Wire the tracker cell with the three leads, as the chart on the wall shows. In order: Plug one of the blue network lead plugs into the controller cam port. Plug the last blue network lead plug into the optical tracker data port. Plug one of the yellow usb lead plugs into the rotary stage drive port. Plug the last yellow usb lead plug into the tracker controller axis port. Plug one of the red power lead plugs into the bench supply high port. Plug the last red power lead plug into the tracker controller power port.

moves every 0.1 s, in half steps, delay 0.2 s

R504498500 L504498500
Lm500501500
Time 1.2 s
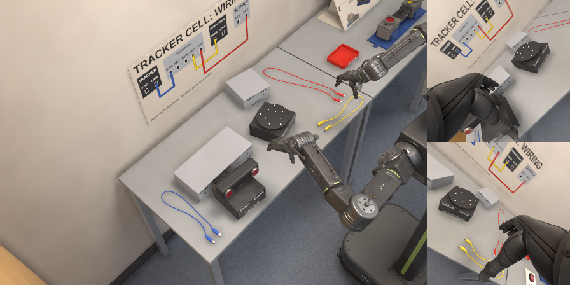C553 R599847567500600500436500577081t513490603i518589604m503590605r489590602l476588586e682783579 L529853496500600500564500423081t513510603i518411604m503410605r489410602l476412586e580819413

Li498500500m500516499r500509501l500502501
Li497500500m500537488r500536496l502520506
Li496500500m501548468r502554473l505545497
Li497500500m502536463r502545457l506552474
Lm502517472r502522461l504534460
Li499500500m501504488
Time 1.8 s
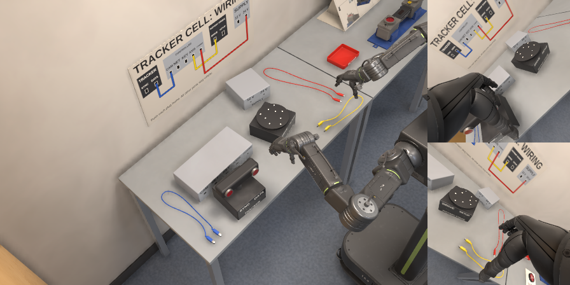C553 R599847567500600500436500577081t513490603i518589604m503590605r489590602l476588586e682783579 L529853496500600500564500423063t513510603i514411604m504459578r491463579l480456584e580819413

Lm500501494l500500487
Lm500500496r500500498l501500498
Rm500499500 Lr500500498l500500498
Ri498500500m500484499r500491501l500498501
Ri496500500m500463488r500464495l502480506
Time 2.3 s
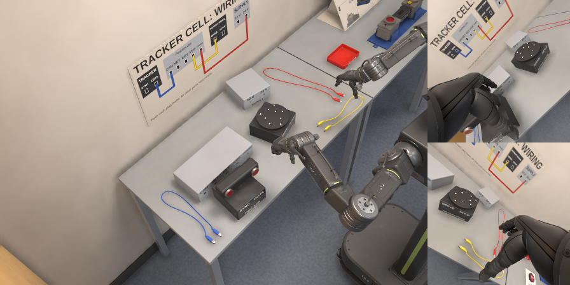C553 R599847567500600500436500577081t513490603i518589604m503589605r489590602l476588586e682783579 L529853496500600500564500423061t513511603i513411604m505463563r491467558l482468552e580819413

Ri496500500m501452468r502446473l505455497 Lr500499499
Ri497500500m502463463r502456456l506448473
Rm502483472r502478462l504466460
Lr500500499
Rm500499495r500500495l500500487
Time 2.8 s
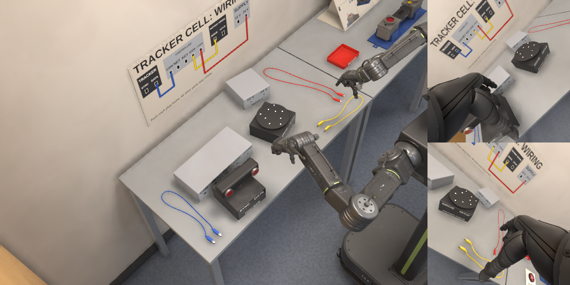C553 R599847567500600500436500577061t513490603i513589604m505537569r491533564l482532565e682783579 L529853496500600500564500423061t513511603i513411604m505463563r491466556l482467551e580819413

Rm500500496r500500498l501500498
Rr500501496l500500498 B500502501
Rr500500498 B501507504
Rr500500498 B503514507
R498500496r500500499 B505521511
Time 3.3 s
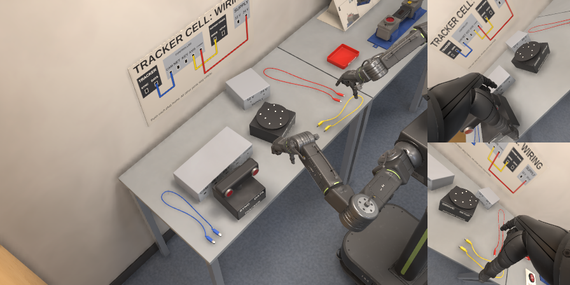C553 R598847566500600500436500576061t513489603i513589604m505536563r491533556l482533551e681783578 L529853495500600500565500424061t513511603i513411604m505463563r492467555l482467550e579819412

L496502496 B506529515
B506535518
B507541521
B508546524
B509550526
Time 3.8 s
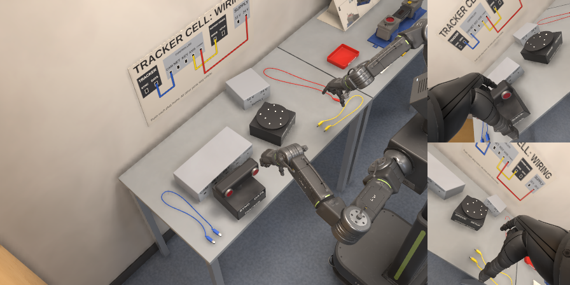C553 R582847555500600500432500573061t513489603i513589604m505536563r491533556l482533550e666783573 L516853480500600500568500427061t513511603i513411604m505463563r492467555l482467550e572819402

B509554528
B510558530
B510560531
B511561532
B511562532
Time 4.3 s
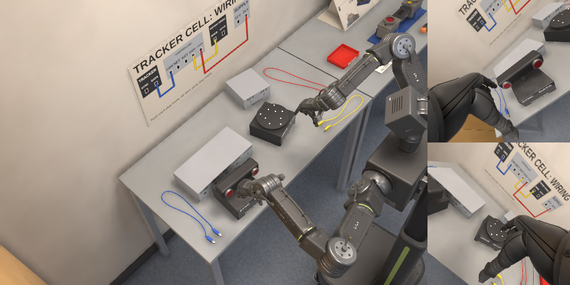C553 R547847526500600500424500565061t513489603i513589604m505536563r491533556l482533550e627783552 L490853444500600500576500435061t513511603i513411604m505463563r492467555l482467550e555819371

B511562532
B510561531
B510559530
B510556529
B509552527
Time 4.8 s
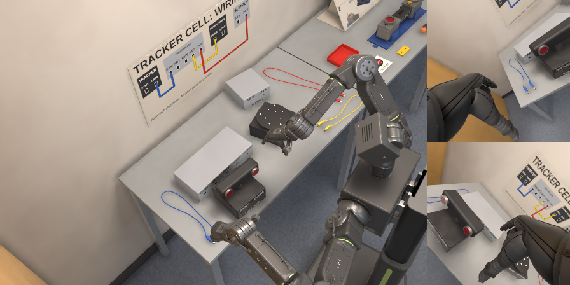C553 R518847496500600500417500556061t513489603i513589604m505536563r491533556l482533550e598783533 L470853408500600500583500444061t513511603i513411604m505463563r492467555l482467550e543819345

B508548525
B508543522
B507537519
B506531516
B504525513
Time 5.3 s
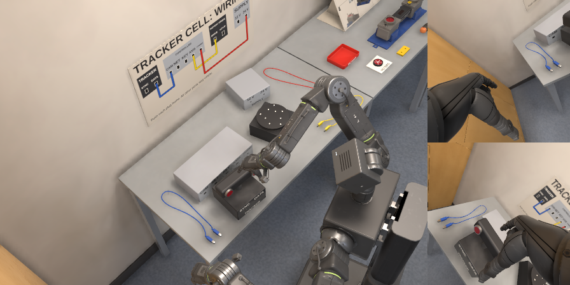C553 R496847467500600500412500548061t513489603i513589604m505536563r491533556l482533550e571783510 L456853375500600500588500452061t513511603i513411604m505463563r492467555l482467550e535819318

B503518509
B502510505
hold
hold
hold
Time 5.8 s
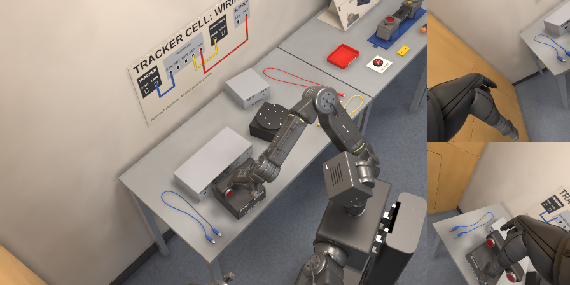C553 R488847455500600500411500545061t513489603i513589604m505536563r491533556l482533550e559783500 L452853362500600500589500455061t513511603i513411604m505463563r492467555l482467550e531819306

hold
hold
Rt500504501i500497501 Lt500496501i500504501
Rt500505501i500496501 Lt500495501i500505501
Rt500504501 Lt500496501i500503501
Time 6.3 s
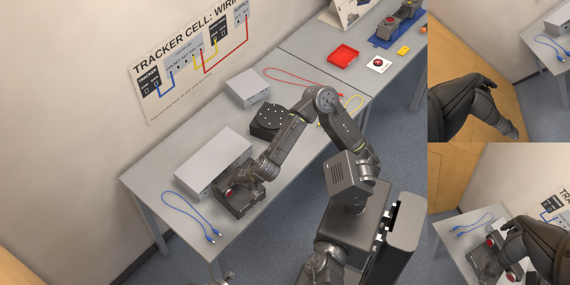C553 R488847455500600500411500545060t513490603i513588604m505536563r491533556l482533550e559783499 L452853362500600500589500455060t513510603i513412604m505463563r492467555l482467550e531819306

Rt500507501i500494501 Lt500493500i500506500
Rt500506500i500494500 Li500506500
Ri500494500 Lt500495500
Rt500503500i500495500 Lt500495500i500505500
Rt500505500i500494500 Lt500494500i500506500
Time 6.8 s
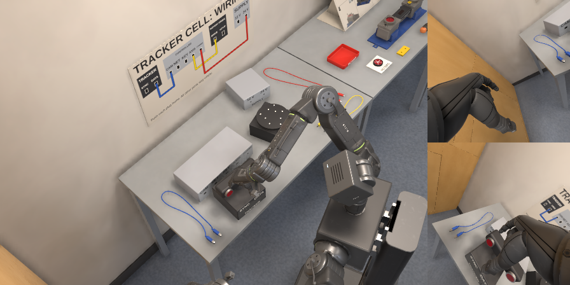C553 R488847456500600500411500545046t513500605i513579605m505536563r491533556l482533550e559783500 L452853362500600500589500455046t513501604i513421605m505463563r492467555l482467550e531819306

Rt500505500 Lt500494500i500506500
Ri500495500 Lt500495500i500506500
Rt500504500i500495500 Lt500496500i500506500
Rt500504500i500495500 Lt500496500i500506500
Ri500495500 Lt500497500i500505500
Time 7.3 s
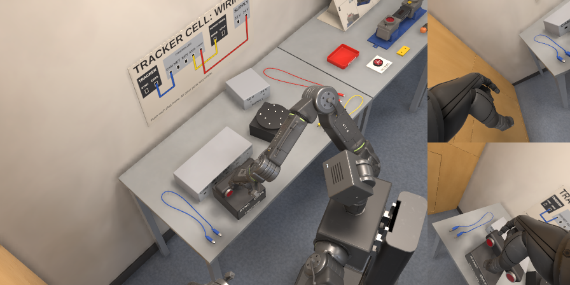C553 R488847456500600500411500545036t513505605i513571605m505536563r491533556l482533550e559783500 L452853362500600500589500455034t513493604i513430605m505463563r492467555l482467550e531819306

Rt500504500i500495500 Lt500496500i500505500
Rt500504500i500495500 Lt500496500i500505500
Rt500504500i500495500 Lt500496500i500505500
Rt500504500i500495500 Lt500496500i500504500
Rt500504500i500495500 Lt500496500i500504500
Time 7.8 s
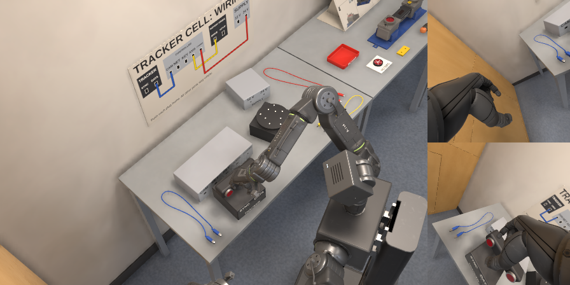C553 R488847456500600500411500545027t513511605i513564605m505536563r491533556l482533550e559783500 L452853362500600500589500455025t513488604i513438605m505463563r492467555l482467550e531819306

Rt500504500i500495500 Lt500496500i500504500
Rt499504500i499495500 Lt500496500i500504500
Rt499505500i499495500 Lt500496500i500504500
Rt500505500i500495500 Lt500496500i500504500
Rt500505500i500495500 Lt500496500i500504500
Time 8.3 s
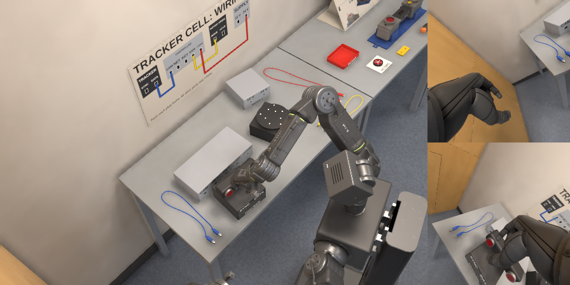C553 R488847456500600500411500545017t512516605i513556605m505536562r491533556l482533550e559783500 L452853362500600500589500455016t513482604i513444605m505463563r492467555l482467550e531819306

Rt500505500i500494500 Lt500496500i500504500
Rt500505500i500494500 Lt500496500i500504500
Rt500505500i501494500 Lt500496500i500505500
Rt500505500i501494500 Lt499496500i500505500
Rt500505500i501494500 Lt499496500i500505500
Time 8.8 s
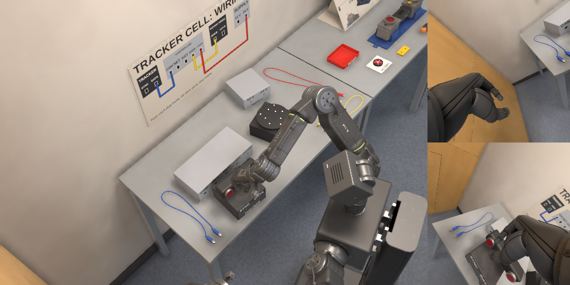C553 R488847456500600500411500545006t513524605i513548606m505536562r491533556l482533550e559783500 L452853362500600500589500455008t513477604i513449605m505463563r492467555l482467550e531819306

Rt500505500i501495499 Lt500495500i501505500
Rt500505500 Lt500495500i501505500
Rt500505500 Lt500495500
Rt500506500 Lt500495500i500503499
Rt500507500 Lt500495500
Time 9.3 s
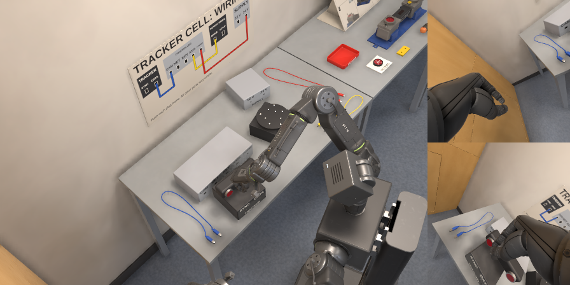C553 R488847456500600500411500545000t513529605i515540604m505536562r491533556l482533550e559783500 L452853362500600500589500455000t513471605i514456606m505463563r492467555l482467550e531819306

Rt500504499i499501500 Lt500495500
Ri499502501 Lt500497500
Lt501489496i502511496m500500499r500499499l501500499
Rt501504499i500501500 Lt501490496i502511496m500500497r500500497l501500498
Rt501507498i501495498m500500499r500501499l500500499 Lt501496498i501506498
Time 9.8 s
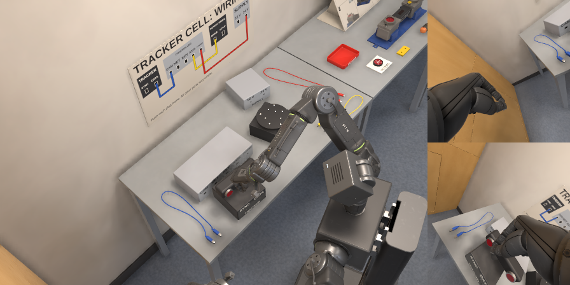C553 R488847456500600500411500545000t512532605i514542605m505536562r491533556l482533550e559783500 L452853362500600500589500455000t513466605i514457605m505463562r492466555l482467550e531819306

Rt501507498m500500497r500500498l501500498 Lm500500497r500500498l500500498
Rt501504499i500499500r500500498 Li501504499m500500497r500500498l500500498
Rt501503499i500501500m500500499r500500499
Rm500500501 Lr500499498l500499499
Rt501505498i501499499 Lt500496498l500499499
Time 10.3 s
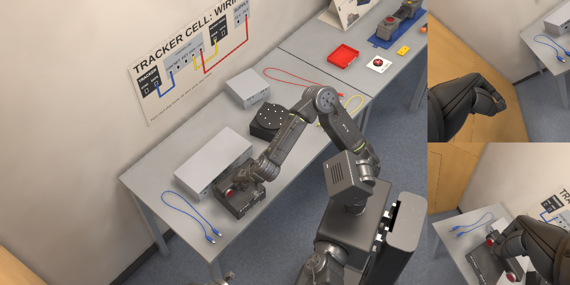C553 R488847456500600500411500545000t512532605i514541605m505536560r492533554l482533549e559783500 L452853362500600500589500455000t513467604i514457605m505463558r492466552l482467547e531819306

Rt500504499i500500499
Rr500500501l500500501
hold
Rt501504499
Ri500501500
Lt500496499
Rt501503499
Li500503499
Rm500500501 Lt501496499
Rt501504499
hold
Rm500500499
Rm500500499
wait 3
R506498502 L506496502
hold
Li501502499
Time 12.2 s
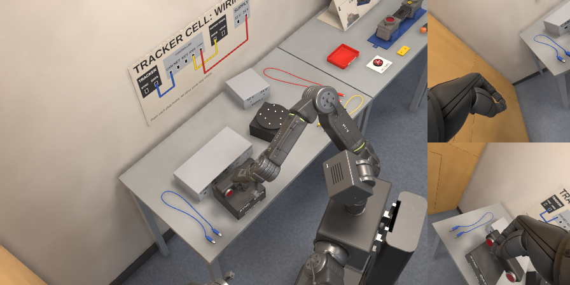C553 R488847456500600500411500545000t512531605i515540605m505536561r492534555l482533549e559783500 L452853362500600500589500455000t512467604i515458605m505463557r492466551l482466546e532819306

hold
R504498502
Li500501500
Lm500500501r500500501
Ll500500501
L504498502t500495498i500502499
